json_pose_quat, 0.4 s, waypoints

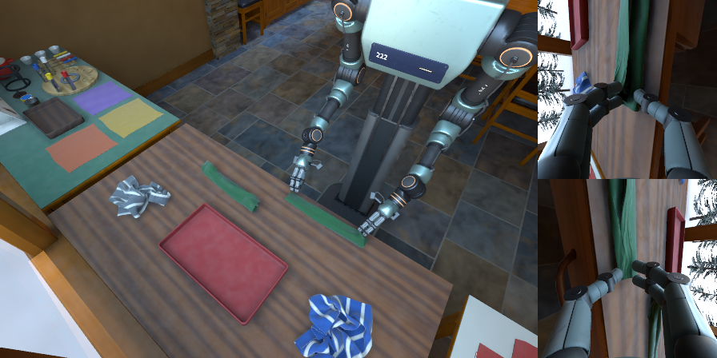R 402 -168 816, 77 22 -60, 62 -1 79, 12, tips 0 -15 145, 12 14 146, -12 14 147. L 408 144 817, 76 -27 -59, -61 1 -79, 15, tips 0 17 146, 12 -15 147, -12 -15 146. Base. Camera 998 148 1724, -49 -38 -78, -61 79 0
{"right": {"position": [0.402, -0.168, 0.816], "rotation": [0.236, 0.599, 0.664, 0.380], "gripper": 0.012, "thumb": [0.000, -0.015, 0.145], "index": [0.012, 0.014, 0.146], "middle": [-0.012, 0.014, 0.147]}, "left": {"position": [0.408, 0.144, 0.817], "rotation": [0.223, -0.583, 0.675, -0.393], "gripper": 0.015, "thumb": [0.000, 0.017, 0.146], "index": [0.012, -0.015, 0.147], "middle": [-0.012, -0.015, 0.146]}, "base": [0.000, 0.000, 0.000]}

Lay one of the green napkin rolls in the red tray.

{"right": {"position": [0.388, -0.168, 0.820], "rotation": [0.237, 0.599, 0.664, 0.380], "gripper": 0.020, "thumb": [0.000, -0.019, 0.145], "index": [0.012, 0.018, 0.146], "middle": [-0.012, 0.018, 0.146]}, "left": {"position": [0.393, 0.144, 0.820], "gripper": 0.020, "thumb": [0.000, 0.019, 0.145], "index": [0.012, -0.018, 0.146], "middle": [-0.012, -0.019, 0.146]}}
